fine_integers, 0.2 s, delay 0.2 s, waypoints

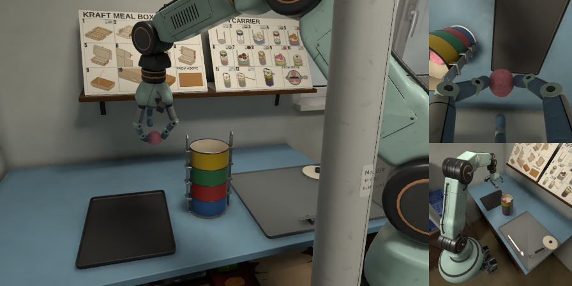R 488 337 271, 15 1 -99, 45 89 8, 64, tips 0 -26 146, 24 16 147, -56 32 146. Base. Camera -277 431 545, 88 -31 -37, -32 -95 3
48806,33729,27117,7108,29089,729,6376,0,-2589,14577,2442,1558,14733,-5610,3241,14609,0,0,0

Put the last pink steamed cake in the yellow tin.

51197,24299,31049,7158,29113,636,4911,0,-2306,14484,2160,1182,14636,-5620,3237,14602,-7,1,2
